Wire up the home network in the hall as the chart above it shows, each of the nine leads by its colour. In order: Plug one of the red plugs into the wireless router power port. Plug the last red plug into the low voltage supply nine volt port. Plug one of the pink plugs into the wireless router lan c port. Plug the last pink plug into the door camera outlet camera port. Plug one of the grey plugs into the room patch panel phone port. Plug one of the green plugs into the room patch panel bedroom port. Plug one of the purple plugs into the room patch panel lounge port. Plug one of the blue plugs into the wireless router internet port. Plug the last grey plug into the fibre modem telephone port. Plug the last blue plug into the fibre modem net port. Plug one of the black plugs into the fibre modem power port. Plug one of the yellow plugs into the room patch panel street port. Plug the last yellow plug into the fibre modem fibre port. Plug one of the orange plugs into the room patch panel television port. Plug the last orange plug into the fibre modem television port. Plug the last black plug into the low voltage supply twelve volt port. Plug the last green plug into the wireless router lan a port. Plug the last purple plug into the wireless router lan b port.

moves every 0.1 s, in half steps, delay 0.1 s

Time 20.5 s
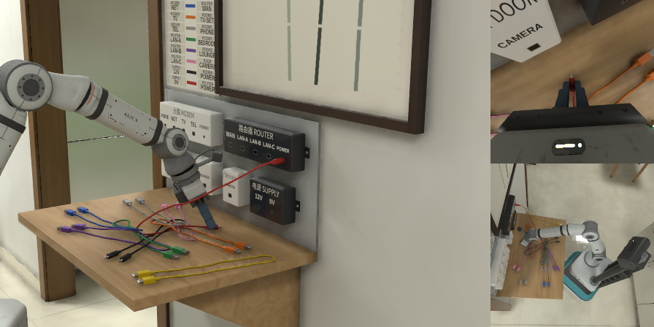C513 R479640670540591510524500403011e388546614

hold
R500486498
R500464496
R503440488
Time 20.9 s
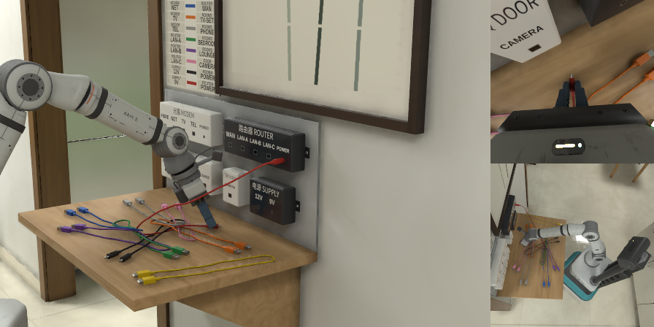C513 R479638669540591510524500403010e387546614

R506422478
R508410464500498500500
R511400455500492498500
R512400443500486496500
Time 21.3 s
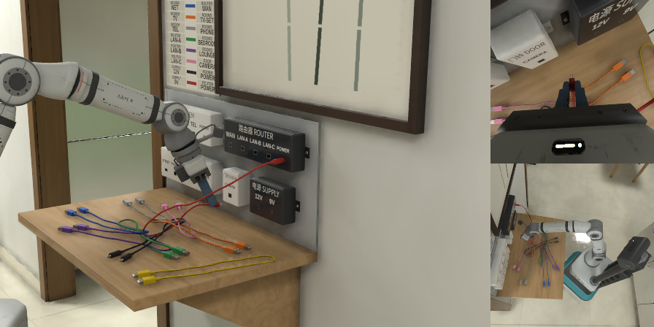C513 R480622664540591511525500403010e383542609

R512402437500484494500
R515406431500482494500
R515410427502482494500
R516424419502480494500
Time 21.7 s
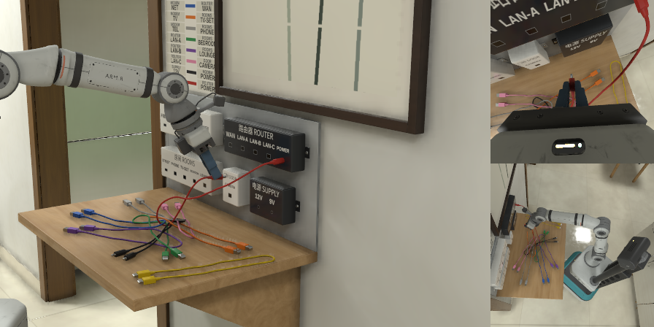C513 R483602651542589517537500407010e377538601

R518440407503478492500
R523462399503476492500
R525480397503476492500
R530508420502480494500
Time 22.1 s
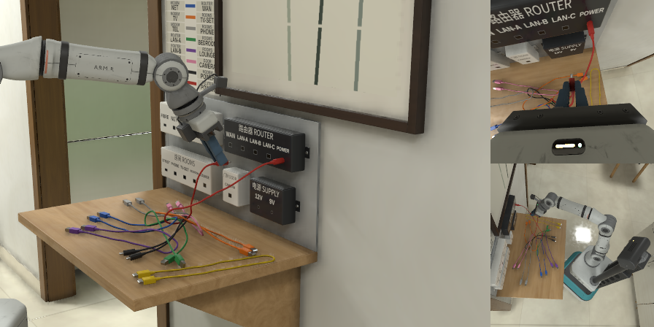C513 R487591632543586526552501414010e372536593

R535540458
R539562493500496500500
R535566514
R533564520
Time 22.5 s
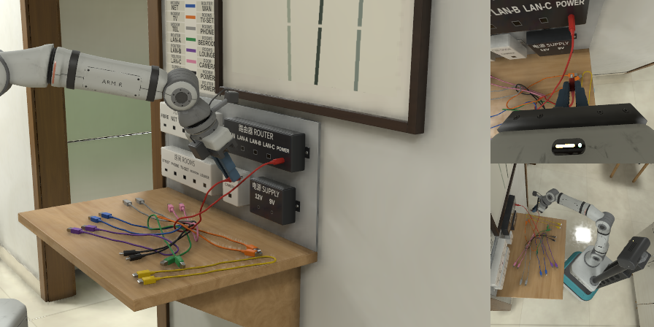C513 R495599624542585531558501418010e378538590

R532564524
R532564526
R532564528
R526558536
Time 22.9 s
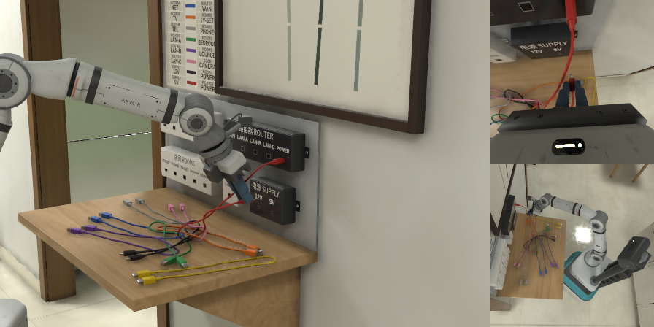C513 R501613629542585530558500418010e387541593

R519552547
R514538553
R515524549
R512512535
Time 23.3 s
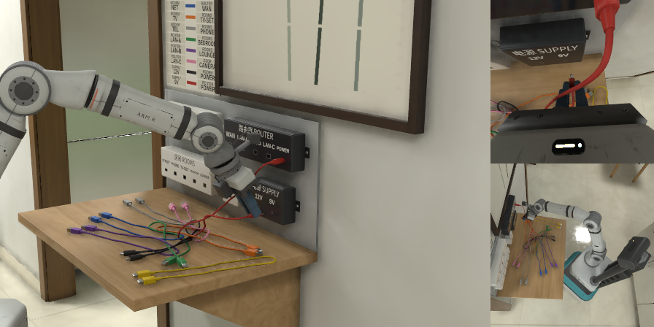C513 R506623639542585530558500418010e394545597

hold
hold
hold
hold
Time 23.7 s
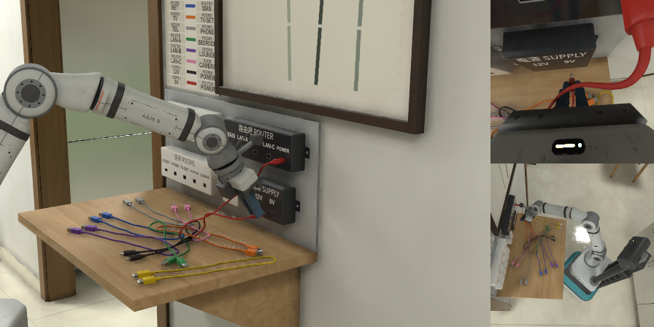C513 R507624642542585530558500418010e396547599

R504500502
R506500504498498500500
R508500507
R510500507
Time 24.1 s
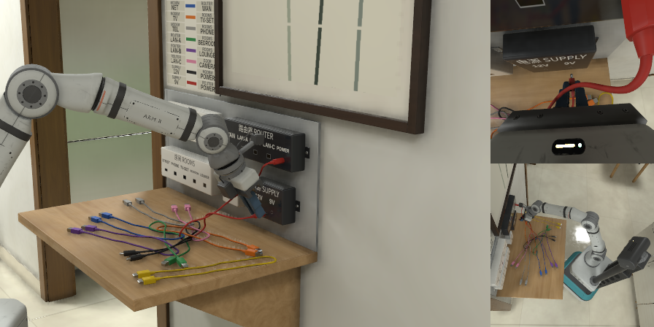C513 R507624643542585530558500419010e397547599

R510500507
R510502507
R510500507
R510500507
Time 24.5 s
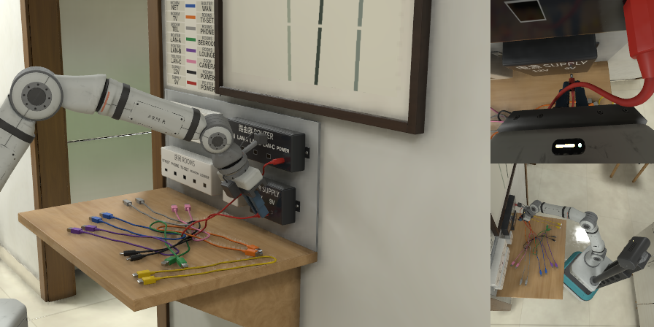C513 R509624644542585530558500419010e398548600

R510500507
R508500507
R510500507
R511500509
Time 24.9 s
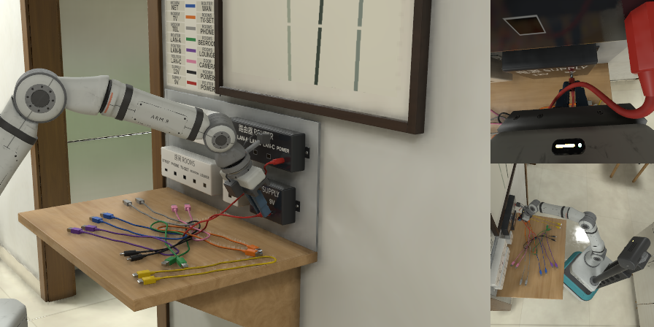C513 R511624645542586530558500419010e400549601

R515500511
R515500509
R517500511
R521500513
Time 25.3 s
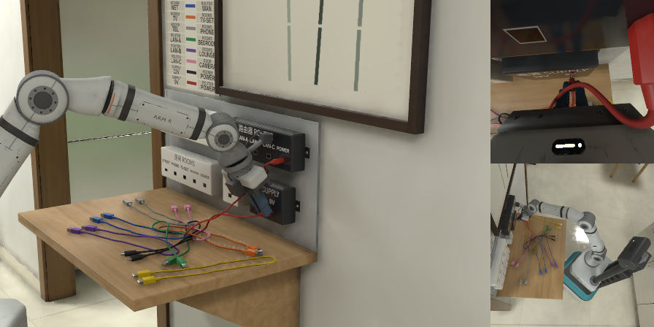C513 R511624645541586530559500419010e401550602

R523500516
R521500513
R523500516
R527500518
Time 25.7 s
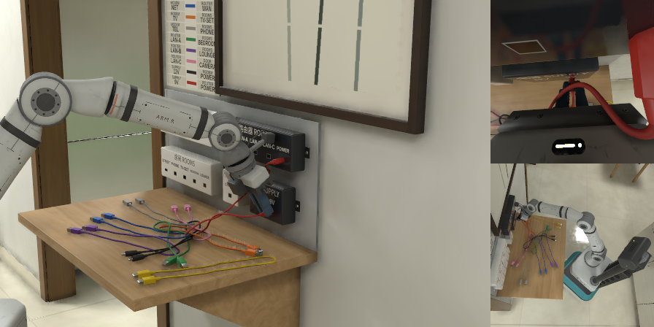C513 R512624646540587529558501419010e403551602

R504502502500500498500
R500502500500500496500
hold
hold
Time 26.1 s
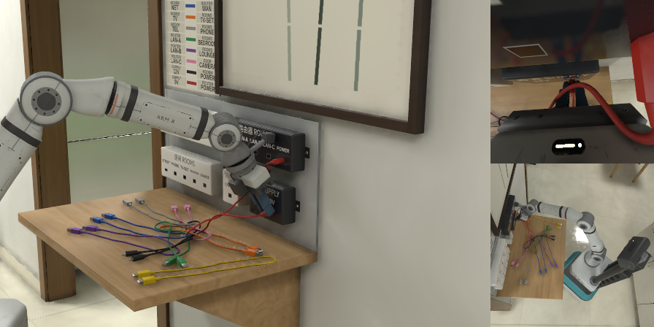C513 R513624646541586530558500419010e402551602

hold
hold
R498498496500500498500
R496498496
R494498496
